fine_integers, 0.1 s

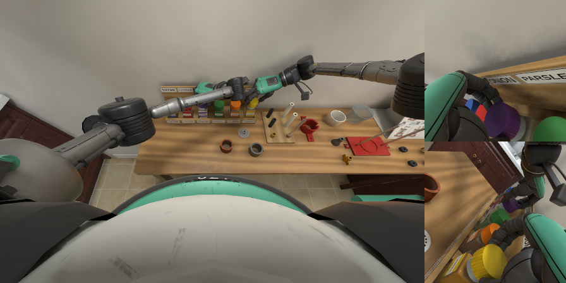R 522 -189 931, 12 29 -95, -19 95 26, 40, tips 14 18 124, 24 73 125, 7 74 125, -10 43 56, -22 42 51. L 520 45 933, 4 34 -94, -69 -67 -27, 40, tips 12 -18 124, 24 -73 125, 7 -73 125, -10 -43 56, -22 -42 51. Base. Head 0 63. Camera 68 0 1433, 44 0 -90, 0 -100 0
52217,-18909,93124,-2584,29507,4217,4007,1414,1832,12437,2391,7310,12541,652,7368,12521,-1036,4327,5603,-2204,4184,5064,51979,4531,93285,-25960,10570,1347,3957,1227,-1834,12416,2446,-7330,12523,659,-7252,12494,-995,-4295,5616,-2203,-4219,5083,0,0,0,-16,11000

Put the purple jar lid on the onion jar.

52268,-18729,92748,-2606,30122,3292,2548,1684,4763,11701,2189,5808,12217,616,5975,12111,-1049,4353,5592,-2166,4182,5058,51999,4685,92806,-26733,10859,911,2491,1552,-4733,11624,2256,-5955,12230,603,-5847,12029,-1006,-4318,5612,-2154,-4177,5111,-3,-10,0,-17,10993
